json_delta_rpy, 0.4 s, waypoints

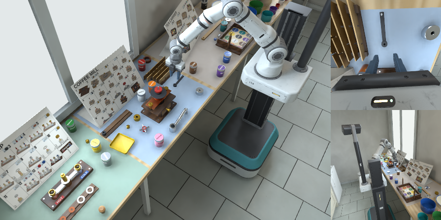R 388 -453 104, 1 0 -100, -7 100 0, 39. Base. Camera 1478 266 1410, -50 -37 -78, -59 81 0

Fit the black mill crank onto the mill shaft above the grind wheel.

{"arm": {"position": {"x": -12.9, "y": -4.7, "z": -70.7}, "rotation": {"roll": -0.3, "pitch": 0.2, "yaw": -0.9}}, "base": {"forward": 0.1, "left": 0.0, "turn_left": 0.0}}
